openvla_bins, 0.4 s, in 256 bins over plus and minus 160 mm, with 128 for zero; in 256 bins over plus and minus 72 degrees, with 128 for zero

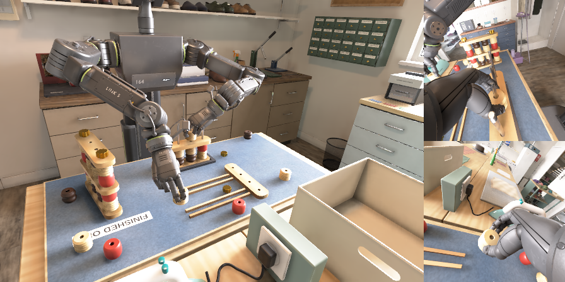R -82 129 623, 20 85 49, 23 44 -87, 31, tips 13 16 104, 20 60 105, 5 59 105, -8 36 47, -18 35 42. L -77 -34 900, -38 63 68, 69 -29 66, 30, tips 12 -16 104, 20 -58 105, 5 -60 106, -9 -36 47, -18 -35 42. Base. Camera 526, 5 -89 -45

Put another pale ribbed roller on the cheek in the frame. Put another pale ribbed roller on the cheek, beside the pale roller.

128 128 128 128 128 128 51 128 128 128 128 128 128 128 128 128 128 128 128 128 128 128 127 129 129 128 128 128 48 128 128 128 128 128 128 128 128 128 128 128 128 128 128 128 128 128 128
